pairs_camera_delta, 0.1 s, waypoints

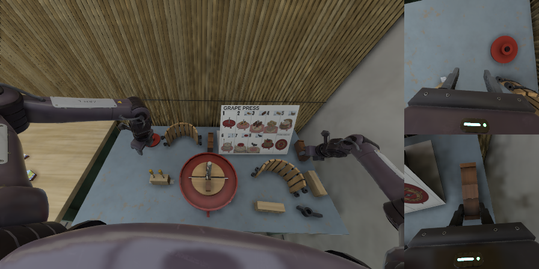R 595 115 777, 7 27 96, 99 12 -10, 34. L -300 70 700, -27 52 81, 32 -74 58, 57. Base. Camera 733, 0 -62 -78

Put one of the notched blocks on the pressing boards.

R: position x=-7 y=-16 z=-30 rotation rx=+0.5 ry=-0.1 rz=+0.2 grip=-34 | L: position x=+1 y=+0 z=-1 rotation rx=+0.2 ry=+0.1 rz=+0.1 | base forward=+0 left=+0 turn_left=+0.0
